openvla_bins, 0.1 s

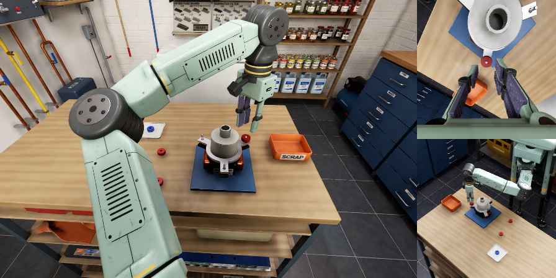R 117 -47 548, 0 76 65, -60 -52 61, 32. Base. Camera 474, 0 -76 -65

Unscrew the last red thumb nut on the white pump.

128 135 134 128 128 128 67 128 128 128
